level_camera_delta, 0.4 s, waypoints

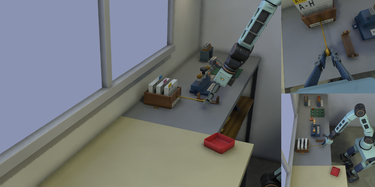R 315 703 1579, -40 90 19, 42 -1 91, 20. Base. Camera 1551, 0 39 92, 100 0 0

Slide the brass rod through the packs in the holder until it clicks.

R426499536500500500491
